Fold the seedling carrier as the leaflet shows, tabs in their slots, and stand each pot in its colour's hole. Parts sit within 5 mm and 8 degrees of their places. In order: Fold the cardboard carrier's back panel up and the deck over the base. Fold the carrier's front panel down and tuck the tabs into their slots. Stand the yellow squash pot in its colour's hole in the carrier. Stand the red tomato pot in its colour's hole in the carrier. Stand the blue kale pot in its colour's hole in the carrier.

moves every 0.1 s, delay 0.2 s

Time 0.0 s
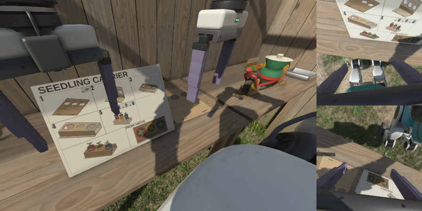C535 R535540324500600500428500431128e601488292 L463545295500600500572500569128e424489232 E456536

hold
R500498500 L500497500
R500491500e500491500 L500491500e500491500
R500483500e500482500 L500483500e500482500
R500477500e500478500 L500477500e500478500
R500474500e499478499 L500474500e501478500
R500476500e499478499 L500477500e501479500
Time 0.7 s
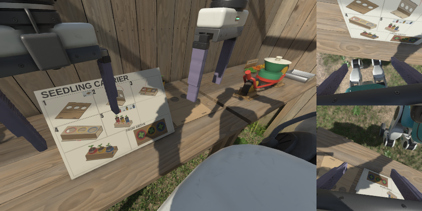C535 R535539324500600500428500431128e601488292 L463544295500600500572500569128e425489232 E456536

R500480500e500480500 L500481500e500480500
R500481500e500481500 L500482500e500480500
R500483500e501481500 L500483500e499481500
R500488500e502483501 L500487500e498483500
hold
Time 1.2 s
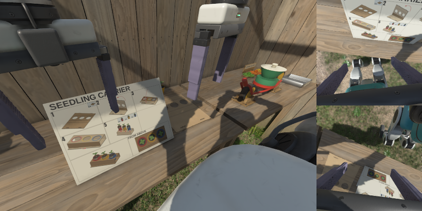C535 R535539324500600500428500431128e601487292 L463544295500600500572500569128e425489232 E456536

L500500500
R500500500
hold
hold
B500500499
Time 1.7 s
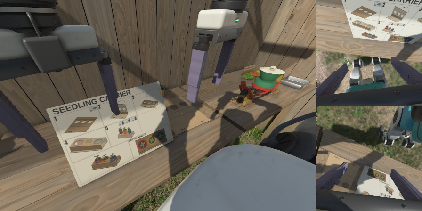C535 R535540324500600500428500431128e601488292 L463545295500600500572500569128e425489232 E456536

B499500495
B497500489
B496500482
B494500475
R501500500 B492500468
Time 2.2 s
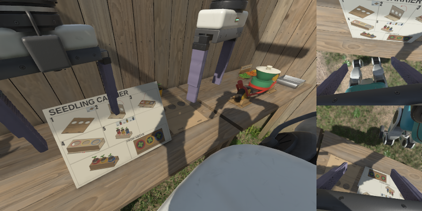C535 R535540324500600500428500431128e601488293 L463545295500600500572500569128e424489231 E456536

L501500500 B491500462
B490501455
B488501449
B487501444
L501499500 B486501440
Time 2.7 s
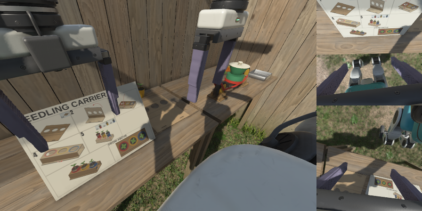C535 R535540324500600500428500431128e602488292 L463545295500600500572500569128e425489232 E456536

R501500500 B485501435
B484501431
B483501427
B483501424
B482501422
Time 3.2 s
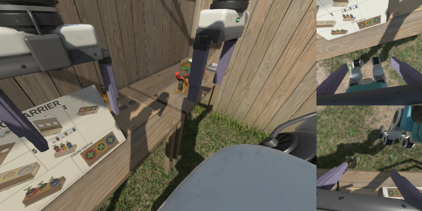C535 R536540324500600500428500431128e602488292 L463545295500600500572500569128e425489232 E456536

L500500500 B481501420
B481501418
B481502417
B481502418
B481502419
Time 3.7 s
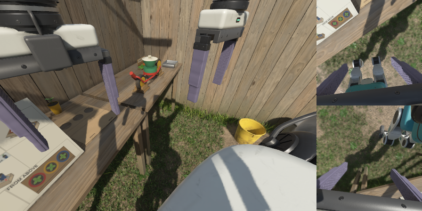C535 R535540324500600500428500431128e602488292 L463545295500600500572500569128e425489232 E456536

B482501419
B482501421
B482501423
B483501426
B484501429
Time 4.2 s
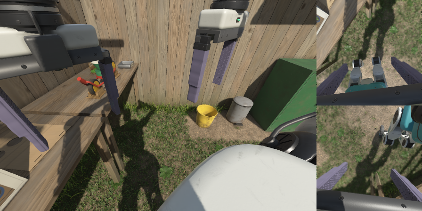C535 R535540324500600500428500431128e602488292 L463545295500600500572500569128e425489232 E456536

B485501433
B485501438
B486501443
B488501448
B490501454
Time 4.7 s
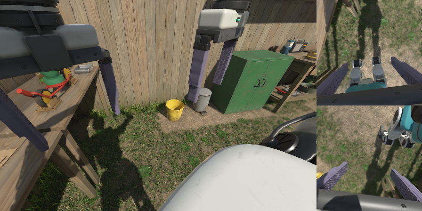C535 R535540324500600500428500431128e599488295 L463545295500600500572500569128e424489231 E456536

B491500460
R499500500 L499500500 B492500466
B493500472
B495500479
R499500500 B497500486
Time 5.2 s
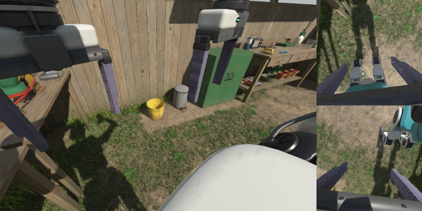C535 R535540324500600500428500431128e601488292 L463545295500600500572500569128e425489232 E456536

L499501500 B499500493
R499500500 B502500500
B509500507
B519500514
B528500520
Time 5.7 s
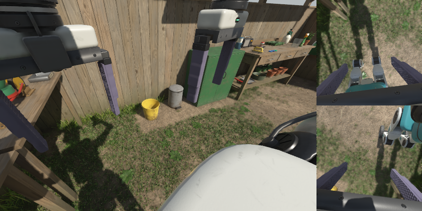C535 R535540324500600501428500431128e601488293 L463545295500600500572500569128e424490232 E456536

B536501525
R499500501 L499500500 B544501530
B551502535
B556502540
B561503543
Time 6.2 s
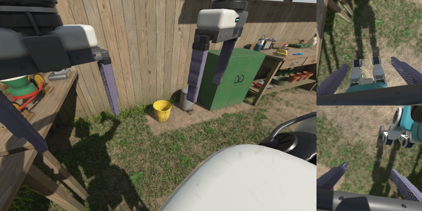C535 R535540324500600500428500431128e601488292 L463545295500600500572500569128e424489232 E456536

R499500500 L499500500 B564503546
B567503547
B568503548
B568503548
B566503547
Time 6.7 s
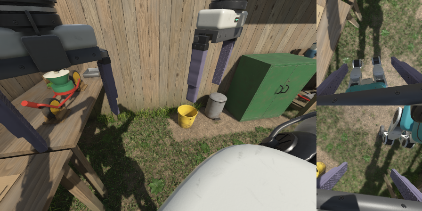C535 R535540324500600500428500431128e601488292 L463545295500600500572500569128e424489232 E456536

B563503545
B559502542
B554502538
B548501534
B541501529
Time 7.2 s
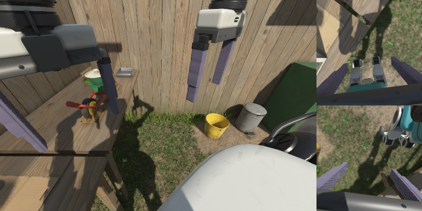C535 R535540324500600500428500431128e604488289 L463545295500600500572500569128e427489231 E456536

B534501524
B526501518
B516500512
R502500499 B507500505
hold
